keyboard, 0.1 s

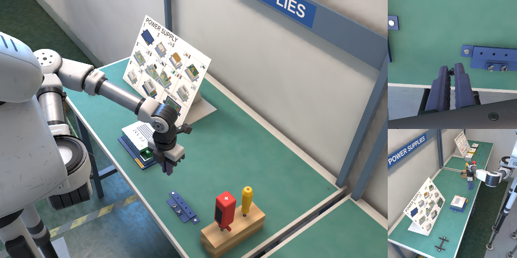R -82 997 835, 1 100 -1, 80 -1 -60, 8. Base. Camera 1094, 0 70 72, 100 0 0

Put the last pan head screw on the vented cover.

> a14 r3 w19 e2 x8
